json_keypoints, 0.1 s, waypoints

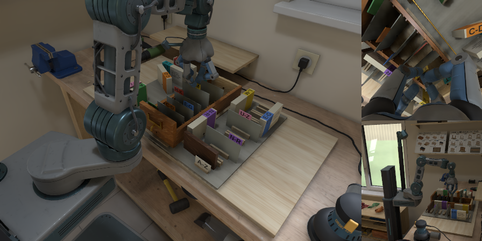R 529 -130 155, 0 -4 -100, 99 -15 1, 0, tips 0 -8 157, 21 0 124, 0 8 157, -21 0 124. Base. Camera -105 -494 604, 63 42 -65, 57 -82 2
{"arm": {"points": [528.5, -125.8, 274.7, 518.9, -128.9, 154.7, 538.7, -131.9, 154.9], "thumb": [0.0, -8.4, 157.2], "index": [20.8, 0.0, 124.2], "middle": [0.0, 7.9, 156.8], "ring": [-20.8, 0.0, 124.2]}, "base": [0.0, 0.0, 0.000]}

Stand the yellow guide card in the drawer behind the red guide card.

{"arm": {"points": [528.3, -130.4, 260.5, 518.3, -130.5, 140.5, 538.1, -133.4, 140.5], "thumb": [0.0, -2.5, 154.1], "index": [20.8, 0.0, 124.8], "middle": [0.0, -2.5, 150.9], "ring": [-20.8, 0.0, 124.8]}, "base": [-0.1, 0.0, -0.001]}
